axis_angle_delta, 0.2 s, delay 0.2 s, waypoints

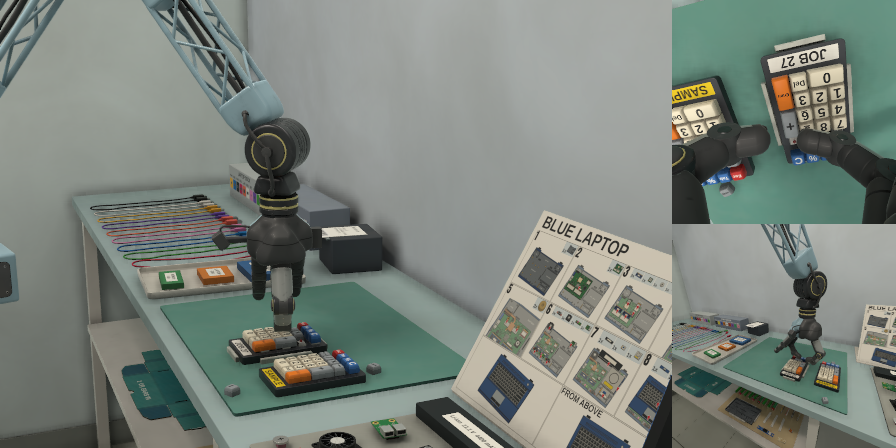R 503 -371 64, 0 1 -100, 46 89 0, 22, tips 0 -24 158, 30 122 159, 0 21 160, -30 124 157. Camera -206 -1581 561, 54 81 -24, 83 -56 -1

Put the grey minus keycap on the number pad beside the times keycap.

position: -1.4 -0.8 0.2; rotation: -0.02 0.01 -1.00 20.1; gripper: 2.2; thumb: 0.0 0.0 0.0; index: 0.0 0.3 -0.3; middle: 0.0 0.1 0.1; ring: 0.0 0.0 0.0
